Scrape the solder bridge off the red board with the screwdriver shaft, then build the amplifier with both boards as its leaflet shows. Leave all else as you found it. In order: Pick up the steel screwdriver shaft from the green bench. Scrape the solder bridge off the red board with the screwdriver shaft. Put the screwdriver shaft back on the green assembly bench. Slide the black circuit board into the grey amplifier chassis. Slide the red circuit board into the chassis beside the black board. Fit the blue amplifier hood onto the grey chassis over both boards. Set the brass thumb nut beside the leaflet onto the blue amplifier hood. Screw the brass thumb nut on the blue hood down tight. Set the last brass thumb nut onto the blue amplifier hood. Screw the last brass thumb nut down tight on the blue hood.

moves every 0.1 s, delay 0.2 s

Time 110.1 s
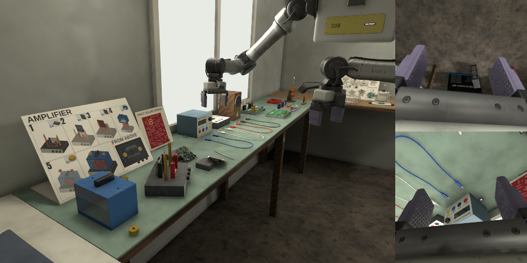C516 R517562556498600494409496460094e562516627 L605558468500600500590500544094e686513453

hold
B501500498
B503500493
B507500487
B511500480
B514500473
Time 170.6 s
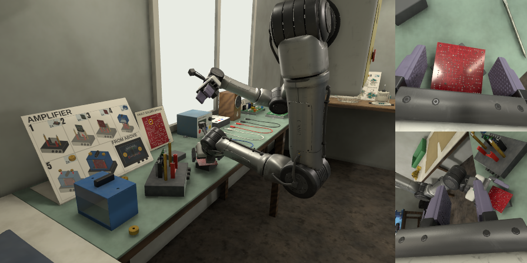C516 R503545519469534411435560546037e594555557 L505604504488564576599500516091e567578410

L500500500500500500460
L500500500500500500490
L500500500500500500490
L500500500500500500490
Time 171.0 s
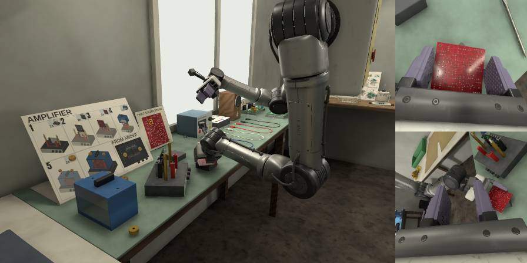C516 R503545519469534411435560546037e594555557 L505604504488564576599500516075e567578410

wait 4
R498502495 L500490500
R496505488 L500480500e500500500
R493508478 L498472498502501504500
R490511469 L495467494504503508500
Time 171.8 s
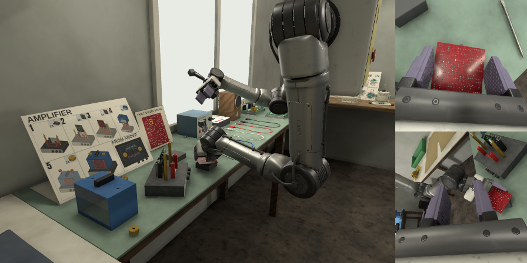C516 R502546517470535411435560546037e593556556 L505600504488564576599500516075e568578411

R489513465 L492464488507506515500
R489513466 L489462484510508521500
R491510475 L488461482511508523500e480503461
R495506485 L488460481512509524500e475501459
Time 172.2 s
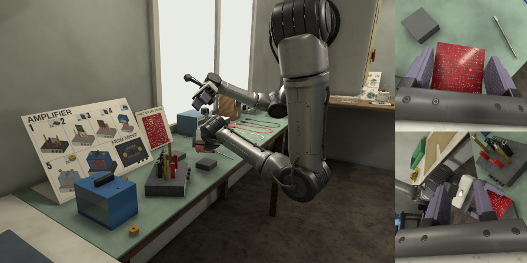C516 R497551503470534411435560546037e589560549 L502585500482553583598520509075e564579403

R498502494 L488460482512509525500e471499458
L489460482512509524500
L489462482511509523500
L490465483510508522500
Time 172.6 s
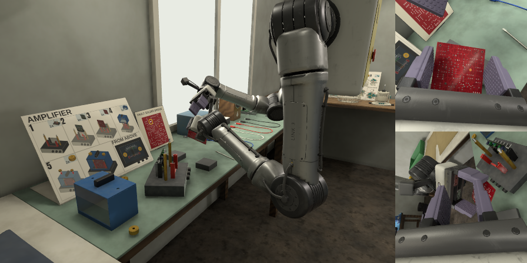C516 R496553499469534411435560546037e588561547 L497568492478530593585552503075e552578385

L493474488508505516500
R500500500 L496484493506503510500
L498493497503502505500
hold
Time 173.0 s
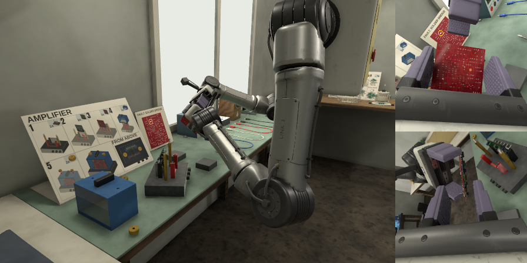C516 R496553499469534411435560546037e588561547 L494556486481513597570571504075e540575373

hold
hold
R498503494
R496505488 L500500500
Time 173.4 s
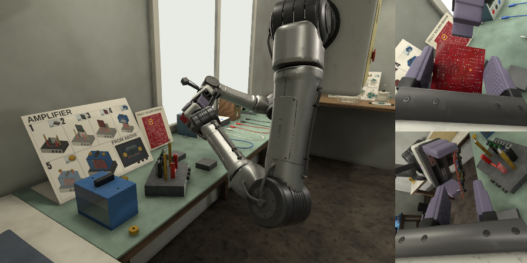C516 R496553499469534411435560546037e588561547 L494555486481512597569572504075e538574372

R495506484
R495506484
R495506486
R496504488
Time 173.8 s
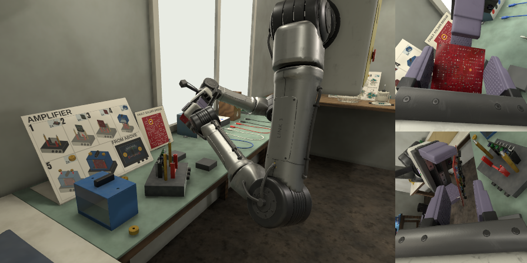C516 R494555493470534411435560546037e586562544 L494555486481513597569572504075e538574372

R497503491
R498502495
R499501498
hold
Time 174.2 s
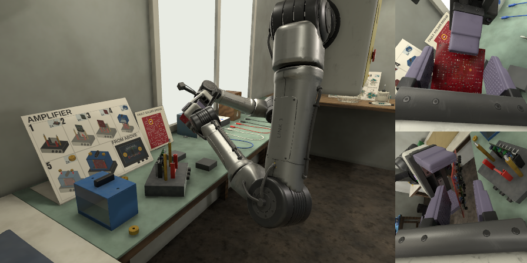C516 R492557489469534411435560546037e584563541 L494555486481512597569572504075e538574372

R500500500500500501464
hold
hold
hold
hold
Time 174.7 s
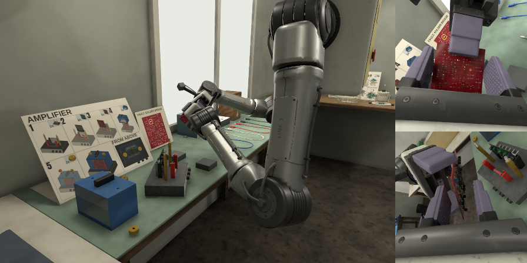C516 R492557489469534411434560546033e584563541 L494555486481513597569572504075e538574372

hold
hold
hold
hold
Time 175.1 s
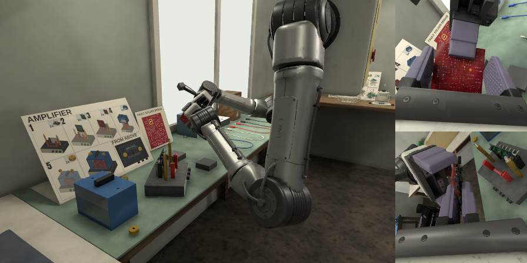C516 R492557489469534411434560546007e584563541 L494556486481513597569572504075e538574372

hold
L500500500500500500519
hold
hold
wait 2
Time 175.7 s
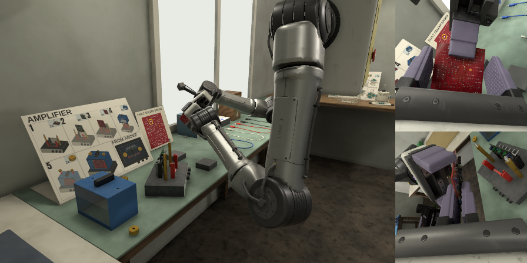C516 R492557489469534411434560546007e585563541 L494556486481513597569572504091e539575372

hold
L502499494
L504497482
L501497470499501499500
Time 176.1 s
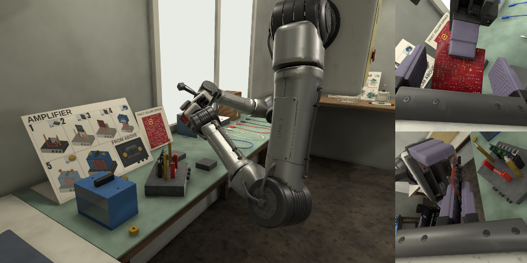C516 R492557489469534411434560546007e585563541 L494555484481512597569572504094e539574371

L495498462497503497500
R499500498502499500500 L485498459494505495500
R497500496505497500500 L475500459491506493500e454456449
R495500492510493502500 L469501460490507492500e449446451
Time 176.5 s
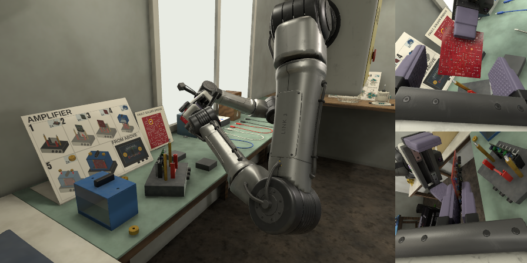C516 R492557488470536412434559547007e584563541 L491554468487520597573568496094e532565353

R492501488516488503500 L467501459490508492500e454443458
R490501485522485503500 L468501459490508491500e465447467
R490502484524484504500 L469501459490508491500e477457476
R490501484525483504500 L469501460490508491500e484467484
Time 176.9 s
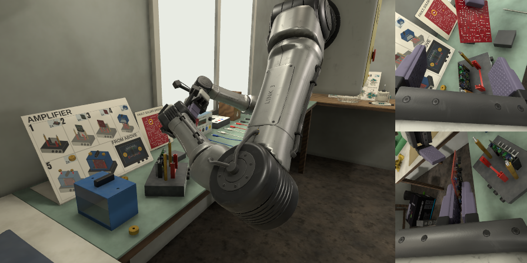C516 R489557483484558420423543547007e573556543 L476555450502536593580556477094e513542335

R490502485525483504500 L470501460489508491500e487474489
R488500485525483504500 L469500459489508491500e487476492
R488500485525483504500 L469500458490507491500
R488500485525483504500 L470501459490507492500
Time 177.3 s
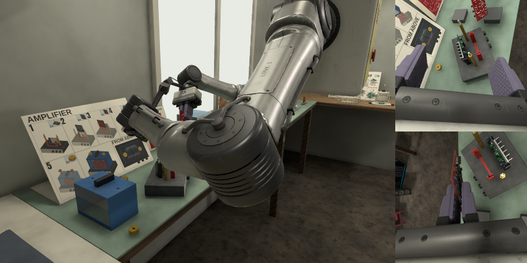C516 R485558477496580441411525539007e556543541 L464555434516547587582543462094e507529329

R488500485525483504500 L472501461490507492500
R488499486525483505500 L476501468492506493500
R488499486525483505500 L483500479494504495500
R489503488521486503500 L492501489
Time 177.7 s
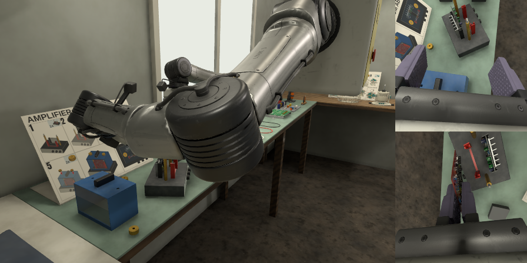C516 R478558470502598479402505518007e541530532 L451555417531556577581526448094e500521329

R492510491516489502500 L498501496499501499500
R496518495509493502500 L500501499
R499524498
R500524500501500500500
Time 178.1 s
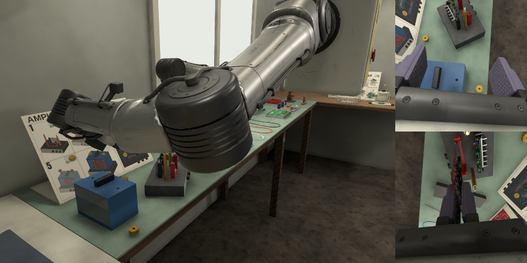C516 R475562466500600499400500504007e534524523 L450555415534557575581523446094e499520330

R500517499
R500509499
hold
R500501501
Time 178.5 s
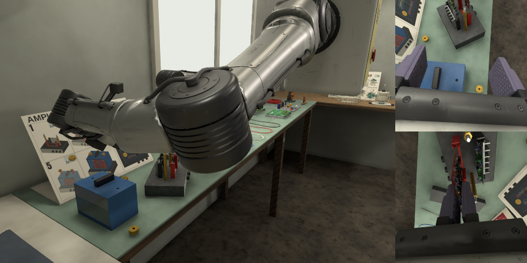C516 R475570466500600500400500504007e535527522 L450555415534557575581523446094e499520330

hold
hold
R500502499
R500504499
R500506499
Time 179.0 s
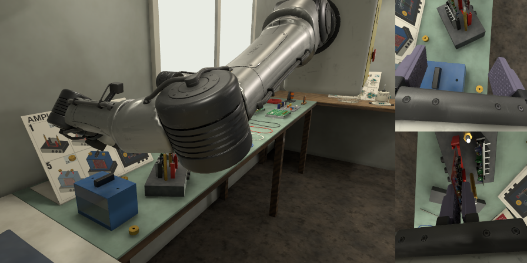C516 R475570466500600500400500504007e535527522 L450555415534557575581523446094e499520330

R500508499
R500509499
R500511500
R500516500
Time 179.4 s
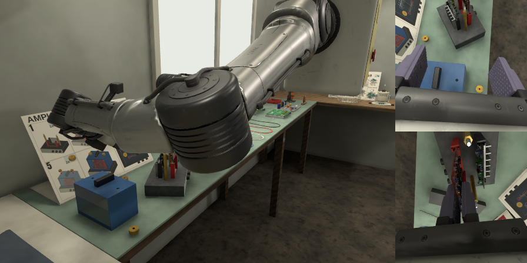C516 R475573466500600500400500504007e536529521 L450555415534557575581523446094e499520330

R500522500e503506498
R500524500
R500522500
R500516500
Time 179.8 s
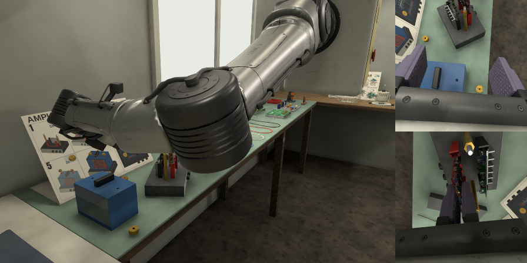C516 R475581466500600500400500504007e537531519 L450555415534557575581523446094e499520330

R501510500
R500505500
R500504500
hold
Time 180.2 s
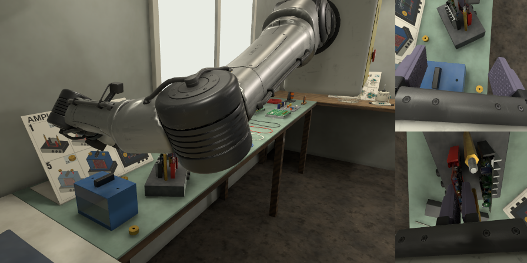C516 R475587466500600500400500504007e538533518 L450555415534557575581523446094e498520330

hold
R500500499500500500500
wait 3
R500500500
hold
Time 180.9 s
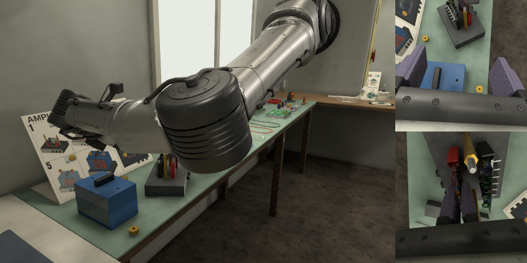C516 R475587466500600500400500504007e538533518 L450555415534557575581523446094e498520330

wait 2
R500500500500500500515 L500501500499503503460
R500498500 L499502501498507507460
R500489500 L498504502497513513460
R501477501 L496507502497519518500
R503467504499501501500 L496508503496523520460
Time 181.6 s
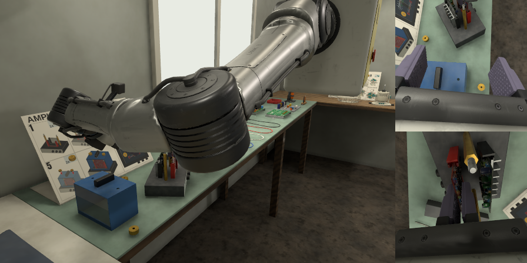C516 R475586466500600500400500504007e537533519 L450556415535561571575528440094e497520332

R505463509496502503540 L495508504495524521460
R514471517490504506540 L495508504495525520466
R523480526485506509540e532514554 L496508503495526519500
R530486532481508512540e545520559 L496508503495527518500
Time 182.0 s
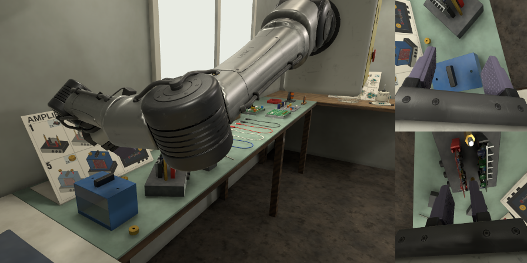C516 R478571469495600493400495508040e540531529 L447560416535577553533542416056e491522337

R531487534480508513540 L496508503495527517500
R531488533479508513537 L495507502495528516500
R531488533479509513500 L494507502494528515500
R531487534479509513500 L494507503493529514500
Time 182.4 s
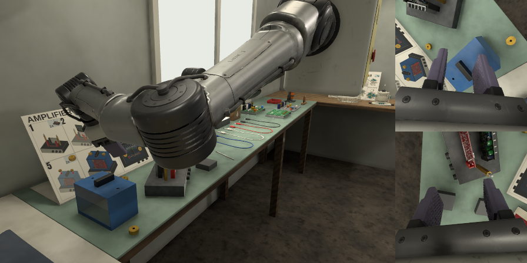C516 R489565482477593470404482520071e562541552 L446563418532588535492540409040e487524343

R531486534479508513500 L495507503492529513500
R530487533480508513500e571508526 L494507502492529512500
R527488530482508512500 L494507501491529511500
R520491523487506509500 L494506502490530509500
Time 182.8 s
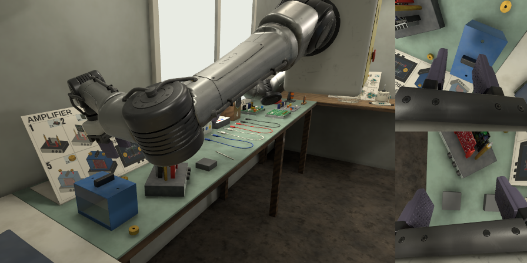C516 R504558498452570447413472541094e593547565 L443566419522597510441522422040e482526349

R512494515491503505500 L494506503489530508500
R504497507 L492505502488530507500
R500499502499501501500 L493505502488530506500
R500501500 L493505502487529505500
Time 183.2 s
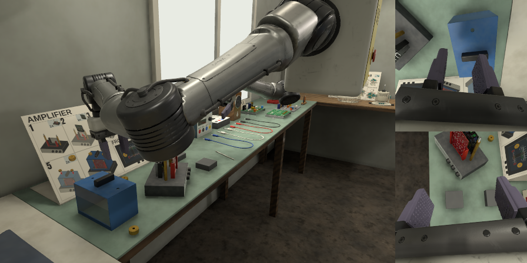C516 R510555505444558441418471550094e607547569 L440569420511599490414504449040e478526356

L494505502486529504500
L494505502484529503500e489492513
L493504502483528503500e488490513
L492503502483527502500
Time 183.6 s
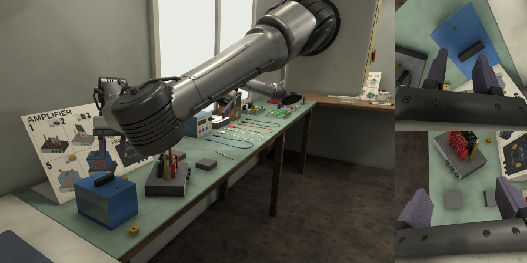C516 R511555505443558442419471551094e608547569 L438571421495595469401492492040e474525362

R500500499 L494504503482527501500
L494504503482525501500
L494503503483523501500
L495502502487517500500
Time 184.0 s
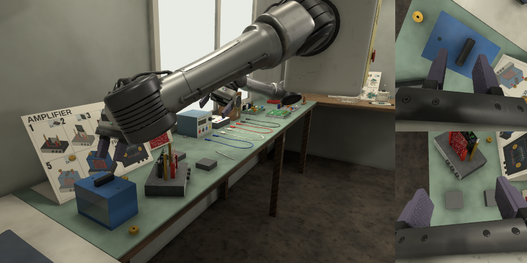C516 R510555505443558442419471551094e607547569 L435572422475584451407493535040e471524368

L497501501492511500500
hold
L500500500499501500500
hold
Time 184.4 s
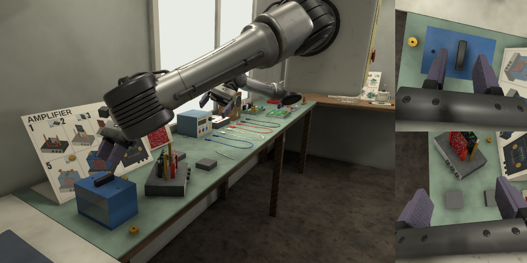C516 R510555505443558442419471551094e607547569 L433573422463575445417500556040e470524370

hold
L496507495
L491514490
L490518488
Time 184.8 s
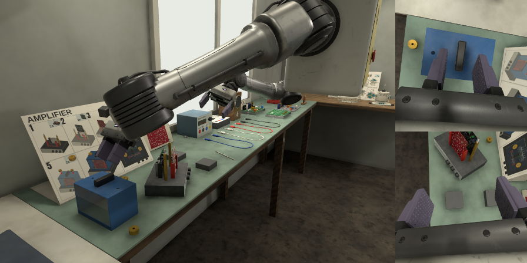C516 R510555505443558442419471551094e607547569 L432574422463574444417500556040e470524370

L491519490
L495519495
L499517499
L500512500
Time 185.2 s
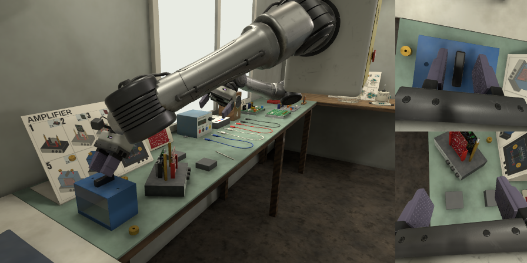C516 R510555505443558442419471551094e607547569 L428582418463574444417500556040e471526369

L500507500
L500503500
L500501500500501500500
L500500500500501500460
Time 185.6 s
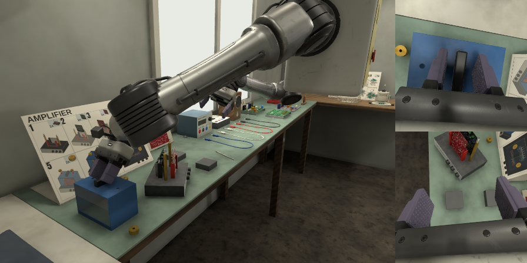C516 R510555505443558442419471551094e607547569 L428586418463574444417500556040e472527370

hold
hold
hold
hold
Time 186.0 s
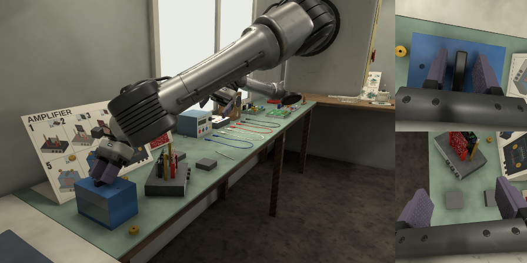C516 R510555505443558442419471551094e607547569 L428586418462574445417500556034e472527370

hold
hold
hold
hold
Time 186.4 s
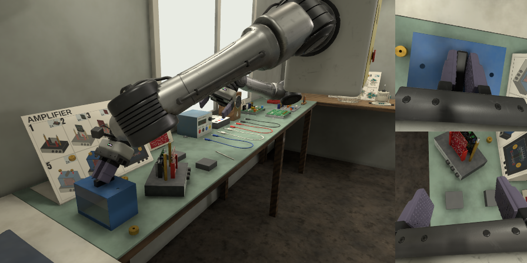C516 R510555505443558442419471551094e607547569 L428586418462574445417500556016e472527370

hold
L500488500
L500475501
L501463504501503501500
L504456508502508502500
L508454513503512503500
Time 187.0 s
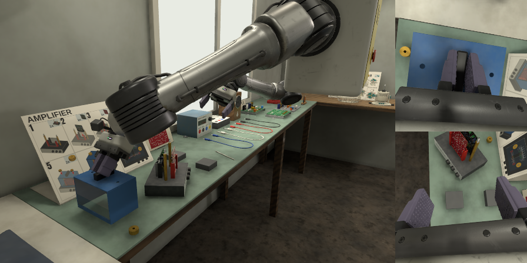C516 R510555505443558442419471551094e607547569 L429577418461574446419500558016e471524368

L511454517504515504500
L512454519504516505500
L512453520504516505500e496481494
L513454520504516506500e496482495
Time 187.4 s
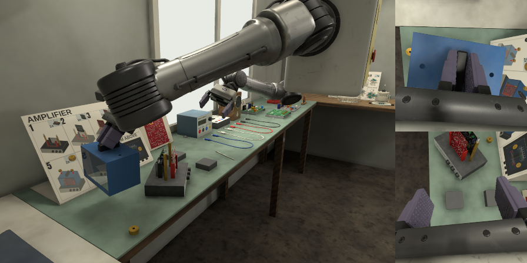C516 R511555505443558442419471551094e607547569 L433557425447574460433492574016e470516363

L514457521503516506500e496487499
L519469526502516504500e494492507
L524481532500517501500
L529492537498519499500
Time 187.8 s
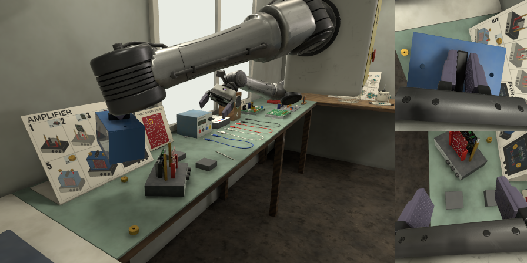C516 R510555505443558441419471551094e608547569 L440539435434571478454484587016e468510363

L532498540497520499500
L533505540496519498500
L532509538494518498500
L530513536493517498500
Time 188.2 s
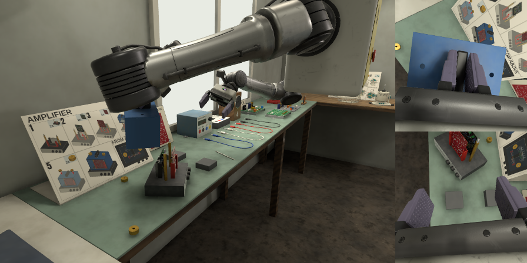C516 R511555505443558442419471551094e607547569 L454538451431572494480489597016e464513375

L528515533493515498500e495506536
L521512524495511498500e494495527
L512507514497507498500e495490517
L505503506e497493508
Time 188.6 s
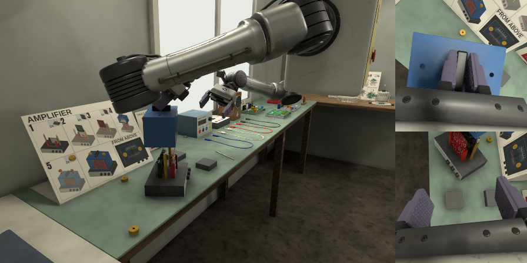C516 R511555505443558442419471551094e607547569 L466544465432574502502499600016e462515390

hold
L500499500500500500500
hold
hold
hold
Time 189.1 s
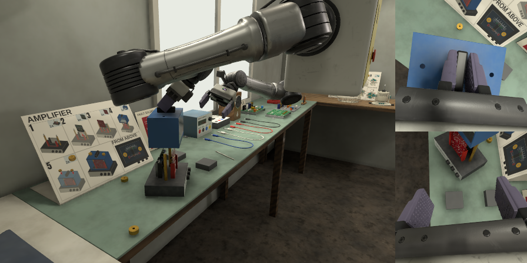C516 R510555505443558442419471551094e608547569 L467545466433574503505500600016e461513392

L500509499
L500520499
L500528499
L500532500
L501533500
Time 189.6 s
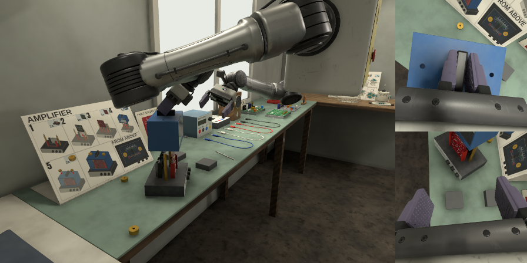C516 R510555505443558442419471551094e608547569 L467550466433574503505500600016e462517391

L501532500
L501529500
L500525500
L500517500
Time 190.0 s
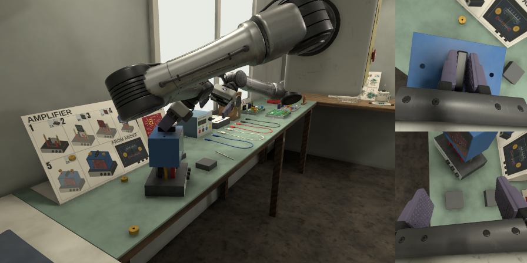C516 R511555505443558442419471551094e608547569 L467566466433574503504500600016e465523390

L500509500
L500503500
L500501500
hold
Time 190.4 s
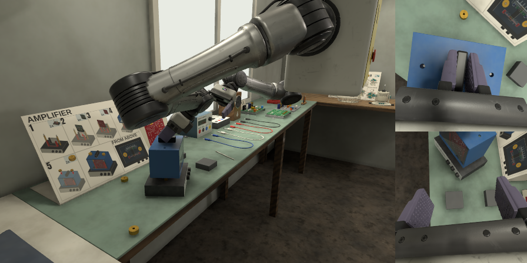C516 R511555505443558442419471551094e608547569 L467571466433574503505500600016e466525390

hold
L500500501
L500502501
L500504501
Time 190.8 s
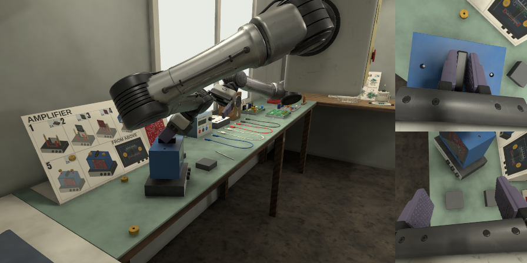C516 R510555505443558442419471551094e608547569 L467572466433574503505500600016e466525390

L500505500
L500505500
L500506500
L500506500
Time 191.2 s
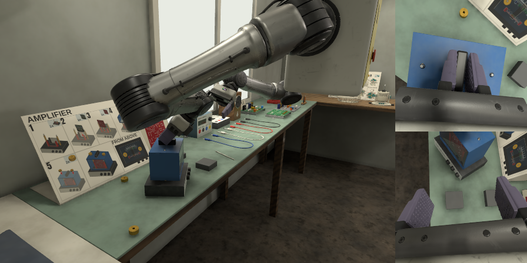C516 R510555505443558442419471551094e608547569 L467574467433574503505500600016e466526391

L500504500
hold
hold
L500500500
hold
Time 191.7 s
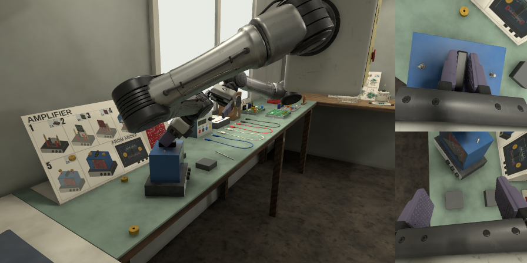C516 R510555505443558442419471551094e608547569 L467575467433574503505500600016e466527391

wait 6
L500499500500500500526
L500500500
hold
hold
hold
hold
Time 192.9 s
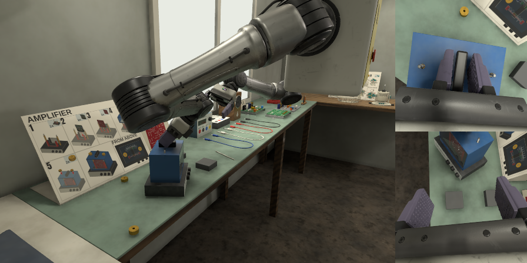C516 R510555505443558442419471551094e608547569 L467575467433574503505500600038e466527391

hold
L499493500
L498482500
L488476500502495497500
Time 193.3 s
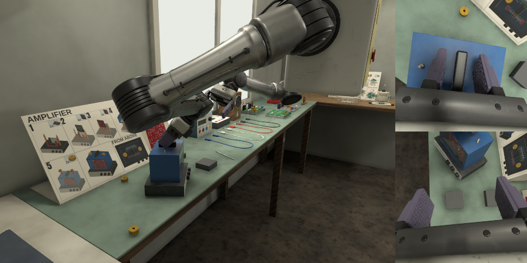C516 R510555505443558442419471551094e608547569 L467575467433574503505500600042e466527391

L474478499504488492500
L461484499506483488500
L454491499507479486500
L454501499508478485500
